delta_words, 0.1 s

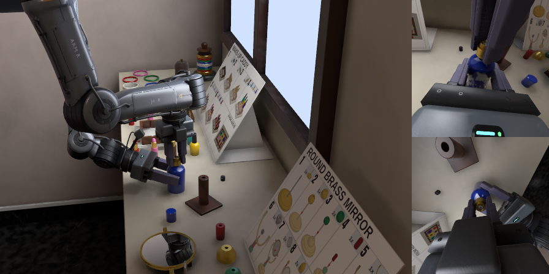R -89 700 1244, 0 100 0, -89 0 -45, 26. L -89 749 1244, 96 25 -15, -15 0 -99, 50. Base. Camera 799, 0 45 89, 100 1 0

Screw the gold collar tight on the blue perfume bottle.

R right 0 cw 3 close 26 L right 0 tipaway 0 close 10
